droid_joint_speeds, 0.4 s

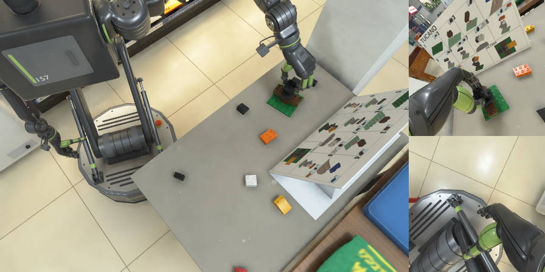R joints -45 13 -6 77 -133 23 -129, 8 -186 380, 2 78 -63, 27 -61 -74, 96, tips 15 -12 123, 21 106 124, 4 106 125, -13 107 122, -28 104 102. L joints 68 126 -87 108 85 -36 22, 234 642 856, 2 -1 -100, -84 -55 -1, 26, tips 16 -26 124, 24 -67 125, 6 -67 125, -10 -43 56, -22 -42 51. Torso joints 314. Base. Camera 650 244 1624, -39 10 -92, 29 96 -2

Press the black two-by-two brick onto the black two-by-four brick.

[0.00, 0.00, 0.00, 0.00, 0.00, 0.00, 0.00, 0.00, 0.000, 0.000, 0.000, 0.000, 0.000, 0.000, 0.000, 0.000, 0.000, 0.000, 0.000, 0.000, 0.000, 0.000, 0.000, -0.04, -0.03, -0.03, 0.05, -0.19, 0.03, 0.20, 0.88, 0.000, 0.000, 0.000, 0.000, 0.000, 0.000, 0.000, 0.000, 0.000, 0.000, 0.000, 0.000, 0.000, 0.000, 0.000, 0.000, 0.000, 0.000, 0.000]
